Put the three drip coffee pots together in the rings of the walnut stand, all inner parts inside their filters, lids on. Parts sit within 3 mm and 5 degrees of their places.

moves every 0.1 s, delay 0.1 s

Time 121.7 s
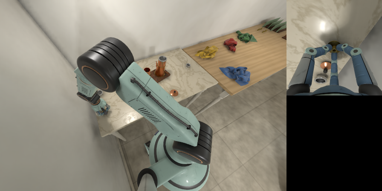C559 R423669312500600500404500472013t500485647i513507647m487507648e476540291

Rt500502498i496498497m505497497
Rt500505497i492496495m509495495
Rt500509495i488493493m512493492
hold
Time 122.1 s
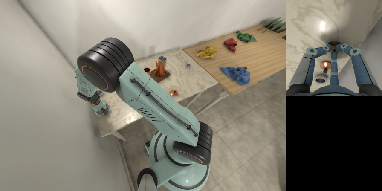C559 R423669312500600500404500472011t500486647i512507647m489506647e476540291

hold
hold
R505495501
R512488503
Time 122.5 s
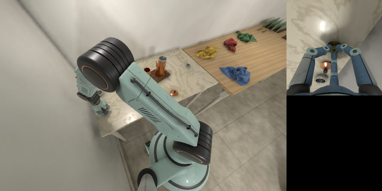C559 R423669312500600500404500472010t500486646i512506647m489506647e476540291

R524484506
R537485509
R546488511
R549490512
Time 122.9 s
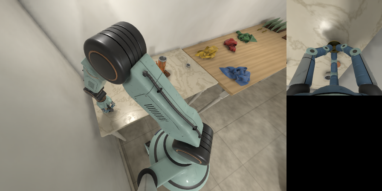C559 R436663315500600500404500472010t500486646i512506647m489506647e483533292

R549492513
R550493513
R550493512
R550493512
